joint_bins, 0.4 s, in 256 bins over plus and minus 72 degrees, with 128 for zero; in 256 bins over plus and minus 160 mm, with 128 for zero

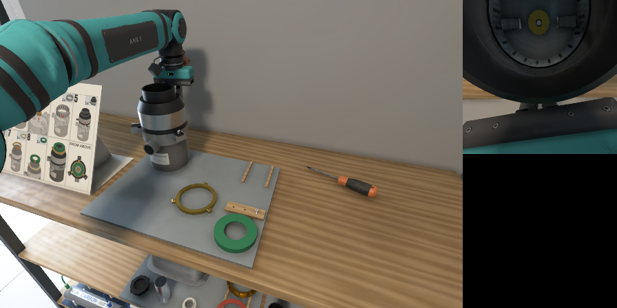R joints 0 25 64 0 91 -9, 901 7 171, 0 0 -100, -16 99 0, 8. Base. Camera 257 -358 461, 80 23 -55, 28 -96 0

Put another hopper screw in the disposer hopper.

128 128 129 128 127 128 0 128 128 128
